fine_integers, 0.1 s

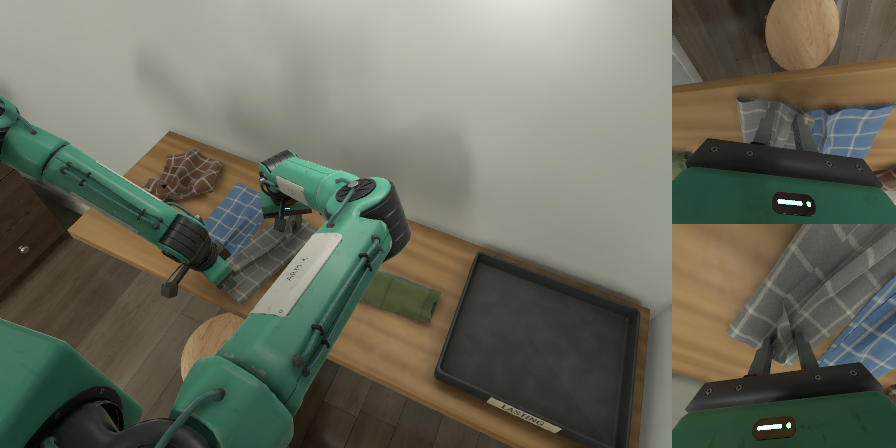R 688 -78 18, 7 2 -100, -45 89 -1, 34. L 503 4 19, 20 -11 -97, 44 90 -2, 28. Base. Camera 85 -393 927, 57 18 -80, 31 -95 0
68844,-7790,1795,-7102,29891,68,3398,50260,363,1928,6548,28468,-982,2839,0,0,0

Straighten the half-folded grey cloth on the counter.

68863,-7789,1804,-7093,29891,67,2698,50272,353,1892,6567,28496,-863,2139,-1,7,5
